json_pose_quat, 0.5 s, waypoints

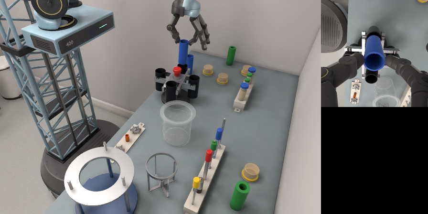R 548 240 269, 1 0 -100, 98 19 1, 34, tips 0 -30 176, 30 95 176, 0 27 178, -30 95 176. Base. Camera 977 -676 746, -39 65 -65, 86 51 0
{"arm": {"position": [0.548, 0.240, 0.269], "rotation": [0.004, 0.638, 0.770, 0.003], "gripper": 0.034, "thumb": [0.000, -0.030, 0.176], "index": [0.030, 0.095, 0.176], "middle": [0.000, 0.027, 0.178], "ring": [-0.030, 0.095, 0.176]}, "base": [0.000, 0.000, 0.000]}

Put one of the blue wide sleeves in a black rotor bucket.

{"arm": {"position": [0.548, 0.242, 0.250], "gripper": 0.020, "thumb": [0.000, -0.020, 0.173], "middle": [0.000, 0.012, 0.174]}}
